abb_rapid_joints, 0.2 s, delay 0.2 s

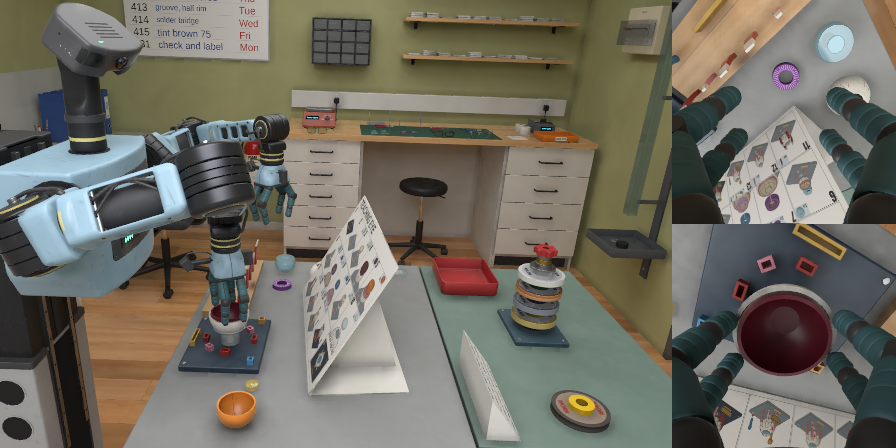R joints 112 5 -111 118 101 -64 -9, 282 40 96, 1 0 -100, -43 90 0, 68, tips 19 -41 131, 19 43 131, -19 43 131, -19 -42 131. L joints 135 92 -120 131 -82 102 90, 338 344 199, 0 0 -100, 65 76 0, 60, tips 19 38 131, 19 -38 131, -19 -38 131, -19 37 131. Torso joints 727. Base. Camera 493 -916 638, 1 94 -34, 100 0 3
T_ROB_R: MoveAbsJ [111.6,4.9,-111.4,118.2,100.9,-63.5,-9.1], vmax, fine, tool0;
T_ROB_R: g_MoveTo 67.9;
T_ROB_R: Set_thumb [18.8,-41.1,131.0];
T_ROB_R: Set_index [18.6,43.0,131.4];
T_ROB_R: Set_middle [-18.6,43.0,131.5];
T_ROB_R: Set_ring [-18.6,-41.7,131.4];
T_ROB_L: MoveAbsJ [134.7,92.4,-120.4,131.0,-82.2,101.7,89.6], vmax, fine, tool0;
T_ROB_L: g_MoveTo 60.4;
T_ROB_L: Set_thumb [18.6,38.1,130.6];
T_ROB_L: Set_index [18.6,-38.5,130.8];
T_ROB_L: Set_middle [-18.6,-37.7,131.0];
T_ROB_L: Set_ring [-18.6,37.4,130.7];
Set_torso [726.9];
Set_base [0.0,0.0,0.0];

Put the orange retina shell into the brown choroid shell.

T_ROB_R: MoveAbsJ [112.8,6.2,-109.8,118.9,102.6,-64.8,-9.8], vmax, fine, tool0;
T_ROB_R: g_MoveTo 72.2;
T_ROB_R: Set_thumb [18.9,-44.3,131.1];
T_ROB_R: Set_index [18.6,44.1,131.4];
T_ROB_R: Set_middle [-18.6,44.1,131.4];
T_ROB_R: Set_ring [-18.6,-44.7,131.4];
T_ROB_L: g_MoveTo 60.1;
T_ROB_L: Set_thumb [18.6,37.9,130.6];
T_ROB_L: Set_index [18.6,-38.9,130.9];
Set_base [-0.1,0.2,0.0];
